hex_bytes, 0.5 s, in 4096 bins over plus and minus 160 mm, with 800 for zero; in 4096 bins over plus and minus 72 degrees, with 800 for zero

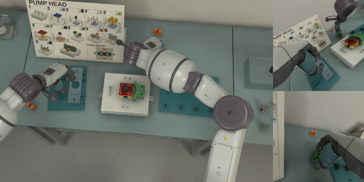R 73 1386 640, -1 100 0, 71 0 71, 45, tips 22 24 153, 33 90 155, 9 90 154. L -280 1282 457, 19 98 -7, -32 0 -95, 28, tips 22 -34 153, 34 -82 154, 9 -83 155. Base. Camera 1437, 1 95 32, 100 -1 0

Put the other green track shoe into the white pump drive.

7F97A562C8017FF7B9C0480783B7F07FC7BF7EB8057CA7F4800800800800800800C30800800800800800800800800800800800800
